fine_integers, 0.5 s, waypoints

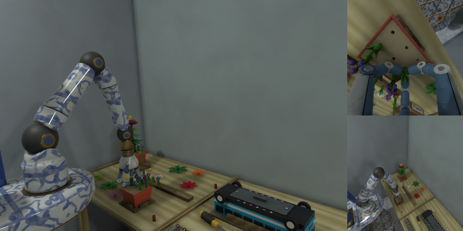R 417 27 84, 5 4 -100, -32 95 3, 14, tips 0 -15 131, 14 7 131, -12 7 131. Base. Camera -191 -902 599, 69 70 -18, 70 -71 -6
41698,2747,8384,-4983,30450,537,1423,0,-1550,13100,1359,745,13106,-1240,724,13149,0,0,0

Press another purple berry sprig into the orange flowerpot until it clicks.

41732,2752,9526,-4978,30440,532,3019,0,-2314,13269,2010,1206,13272,-1994,1128,13286,12,7,-1
